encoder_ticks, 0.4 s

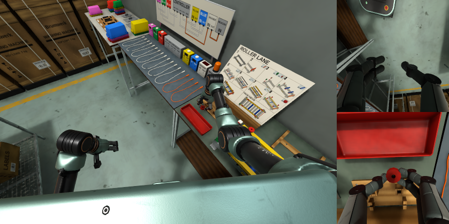R joints 35 5 62 4 -96 -32, 596 -283 55, 0 0 -100, 87 50 0, 20, tips 0 -19 145, 12 20 147, -12 16 146. L joints -19 19 140 17 -107 -66, 331 270 130, 21 0 -98, -15 99 -3, 36, tips 0 27 145, 12 -26 146, -12 -26 147. Torso joints 891. Base. Camera 124 -6 731, 55 -5 -83, -8 -100 0
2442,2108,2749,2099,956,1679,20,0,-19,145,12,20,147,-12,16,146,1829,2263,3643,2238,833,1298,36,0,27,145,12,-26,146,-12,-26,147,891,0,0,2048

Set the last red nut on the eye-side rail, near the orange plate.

2463,2114,2858,2105,825,1686,4,0,14,127,12,-9,134,-12,-8,135,1829,2263,3642,2238,833,1297,36,0,27,145,12,-26,146,-12,-26,147,890,0,0,2048
